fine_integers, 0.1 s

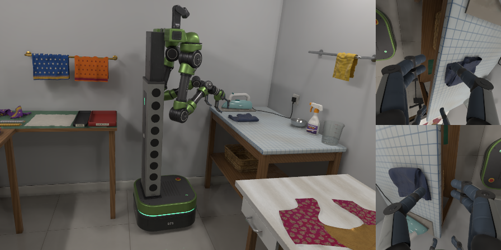R 418 -94 957, 43 0 -90, -90 -1 -43, 49, tips 0 -34 146, 12 33 147, -12 32 147. L 415 117 956, 43 -9 -90, 90 2 43, 49, tips 0 34 146, 12 -33 147, -12 -33 146. Base. Camera -506 -2067 1478, 30 91 -30, 96 -29 6
41754,-9431,95707,-19817,19695,-4429,4941,0,-3400,14570,1152,3270,14664,-1152,3231,14681,41457,11685,95638,19430,19409,3491,4949,0,3385,14562,1151,-3276,14667,-1151,-3272,14649,0,0,0

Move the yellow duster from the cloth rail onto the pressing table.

41790,-9415,95714,-19814,19692,-4404,4936,0,-3426,14573,1152,3258,14667,-1151,3258,14683,41482,11701,95649,19442,19421,3511,5001,0,3411,14566,1151,-3254,14671,-1152,-3258,14652,945,-4510,13
